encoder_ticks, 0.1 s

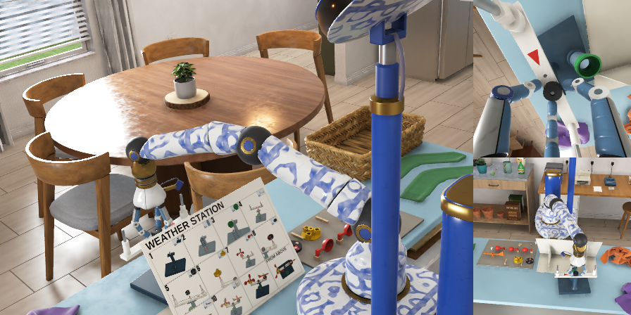R joints -9 60 28 46 -26 79 -101, 652 202 158, 0 -2 -100, -65 76 -1, 39, tips 0 -28 146, 24 14 147, -24 14 147. Torso joints 583. Base. Camera -583 975 1048, 67 -60 -43, -70 -71 -10
1949,2733,2369,2571,1755,2945,895,39,0,-28,146,24,14,147,-24,14,147,583,0,0,2048

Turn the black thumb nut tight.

1972,2732,2420,2592,1709,2938,583,40,0,-27,146,24,14,146,-24,14,146,583,0,0,2048
